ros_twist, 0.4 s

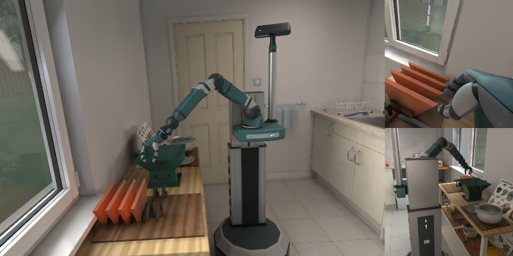R 423 -628 227, 44 -7 -89, -2 -100 7, 28, tips 15 25 125, 21 67 126, 4 68 126. Base. Camera 1615 -389 668, -97 0 -23, 1 100 -6

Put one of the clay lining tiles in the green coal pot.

twist: {linear: {x: 0.243, y: -0.045, z: -0.071}, angular: {x: 0.06, y: -0.35, z: -0.03}}
gripper: {position: 0.020}
thumb: {thumb_x: 0.000, thumb_y: 0.007, thumb_z: -0.001}
index: {index_x: 0.000, index_y: -0.006, index_z: -0.001}
middle: {middle_x: 0.000, middle_y: -0.009, middle_z: -0.003}
cmd_vel: {linear: {x: 0.000, y: 0.000}, angular: {z: 0.000}}
